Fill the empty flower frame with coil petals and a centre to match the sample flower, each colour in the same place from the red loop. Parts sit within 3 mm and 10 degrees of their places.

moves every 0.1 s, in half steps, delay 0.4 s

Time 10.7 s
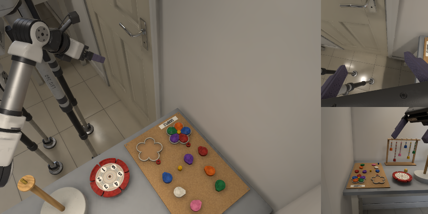C553 R435633412532578554584504445110e385640314

hold
B497503500
B489511500
B480521500
B473529500
B472531500
B476526500
B485516500
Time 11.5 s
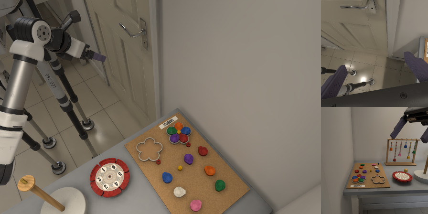C553 R437633417532577554584504445110e387640319

hold
hold
hold
hold
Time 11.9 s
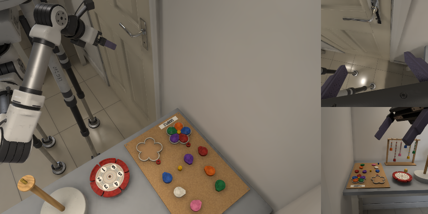C553 R444633431532578554584504445110e393640332

hold
hold
hold
R509500479500512500470
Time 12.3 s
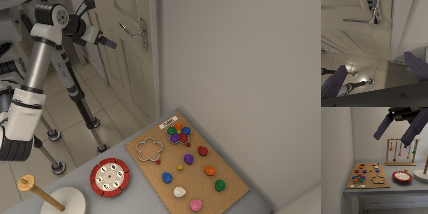C553 R443633430532578554584504445110e393640332

R523502457502526499500
R535506428501542497500
R542510408501554497500
R547516396500560496500e426502475
R548524394502562495500e432506482
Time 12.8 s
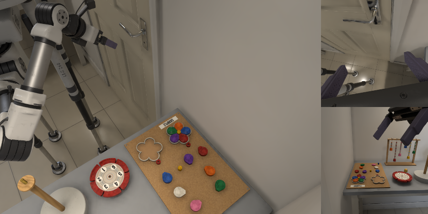C553 R445633428535578552581503441110e390640331

R547532392500560496500e438506485
R546536393500560496500e442502488
R545542391500562496500e453500493
R543550392498562496500e463500494
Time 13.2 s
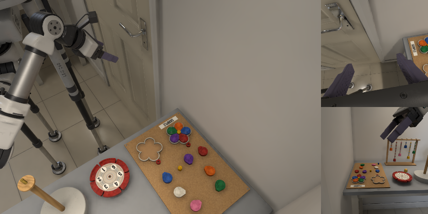C553 R453635409554576537554503416080e376640326

R543556392498560496500e476504497
R541560397498558496500
R536560405498554496500
R529558417496548497500
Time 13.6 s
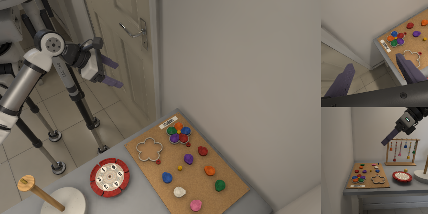C553 R463643387566574511514502401080e366641324

R523546436496538497500
R515534456497526499500
R509518477499514498500
R504508491
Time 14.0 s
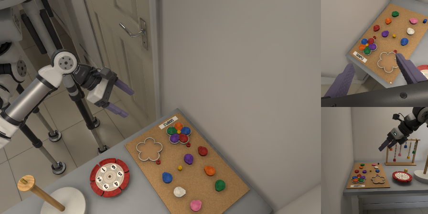C553 R470655367567573484475501403080e364642324

hold
hold
hold
R517514498501508502469
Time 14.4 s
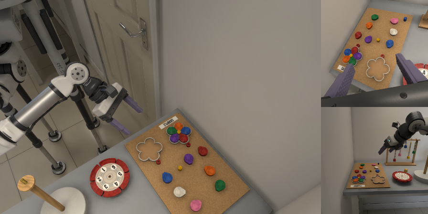C553 R473661359564572472460500408080e365643324

R535530493502518504500
R559548487503526505500
R572556483504530507500
R581562482504534507500
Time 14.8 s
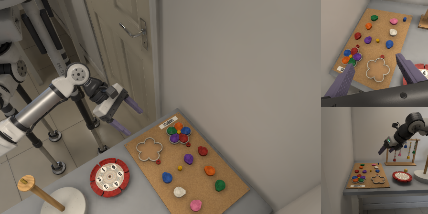C553 R474662359563572471458500409080e366643324

R583564482504534507500
R583566482503534505500
R582568480505534504500
R583570482505534504500
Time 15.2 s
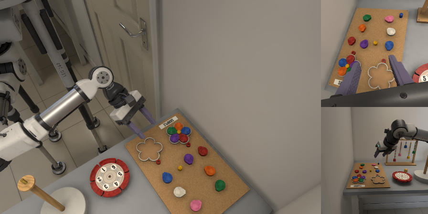C553 R488673356553576461441500419049e383643328

R583572482505534504500
R577576483505534504500
R567576485506534503500
R548568488505528502500
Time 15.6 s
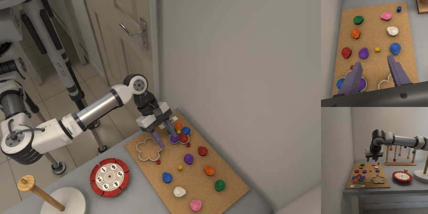C553 R504686352539579453423499436049e402647336

R532552492503518501500
R516530496502510499500
hold
R500500500500500500500
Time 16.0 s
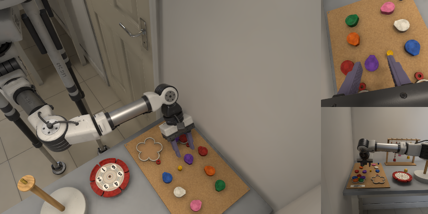C553 R518701349525582448411499455049e418654349

hold
hold
hold
R502512499
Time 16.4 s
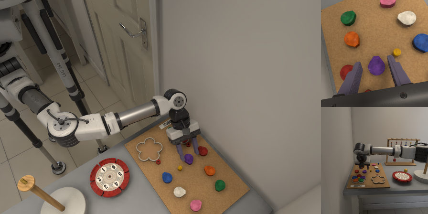C553 R520705348523582448409499459049e420655351

R501526497
R499530498
R500522500
R501512502
hold
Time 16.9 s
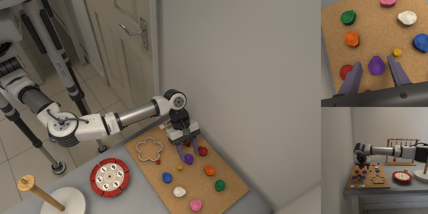C553 R520707348523582448409499458049e420656352

hold
R500500500500500500483
hold
hold
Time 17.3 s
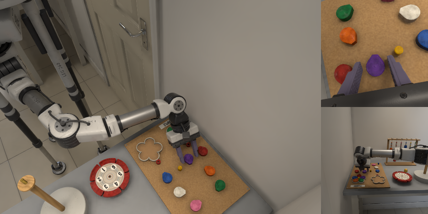C553 R520710348523582448409499458049e420658352

hold
hold
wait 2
R500500500500500500495
hold
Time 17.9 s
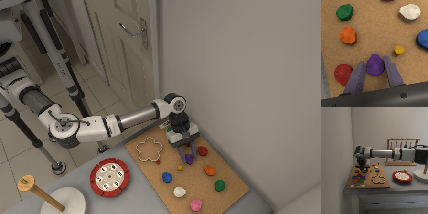C553 R520710348523582448409499458035e420658352

hold
R500480500
R497460499500498500500
R491452500500484500500
R481460503500466500500
R470468502500450500500
R463476503500442500500
R460484505500438500500
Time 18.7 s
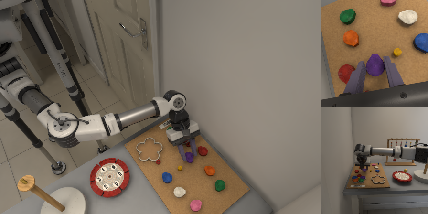C553 R519704348525582448411499455035e419655350

R459488508503438501500
R459492508503438501500
R459494508501438502500
R459498508500438500500
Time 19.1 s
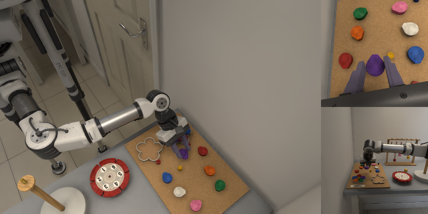C553 R513699349543582461434499425035e404653338

R458498506500438500500
R458500506502438499500
R456500507501436502500e440520484
R456500507501436502500e450526490
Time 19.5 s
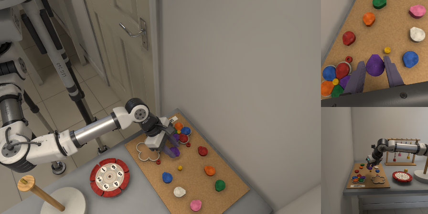C553 R503697351555582486477499403035e388654329

R456502507501438502500
R456504507500438500500
R455506508500436500500
R455508508500436500500
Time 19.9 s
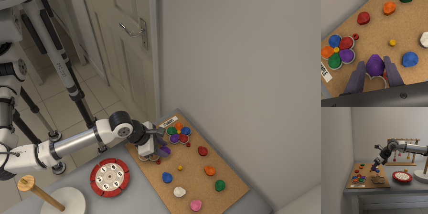C553 R495697353556582509516500401035e375658326

R455514508501438502500
R458520506500438500500
R463526506500438500500
R471528504500450500500
